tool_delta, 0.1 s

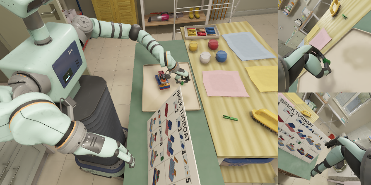R -111 396 149, -1 100 0, 98 1 -22, 81, tips 13 -10 103, 18 89 104, 3 90 105. L 177 688 671, 0 100 0, -100 0 -3, 4, tips 15 -27 90, 15 -50 91, 5 -36 56. Base. Camera 748, -8 74 67, 99 11 0

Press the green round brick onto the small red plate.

R500500500500500500500 L467532480500500494496t501491497i501508496m500500499 B500500500
